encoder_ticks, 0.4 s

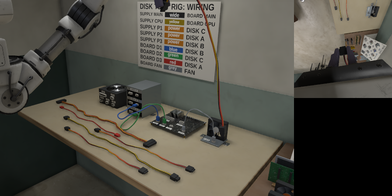R joints -3 124 52 69 -115 -115 -7, 574 -334 547, 5 -30 -95, 99 16 0, 24. Torso joints 656. Base. Camera 18 -843 549, 66 67 -34, 71 -70 0
2014,3459,2640,2837,743,741,1972,24,656,0,0,2048

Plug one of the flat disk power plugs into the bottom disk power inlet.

2013,3458,2640,2838,743,742,1971,0,656,-9,53,2048
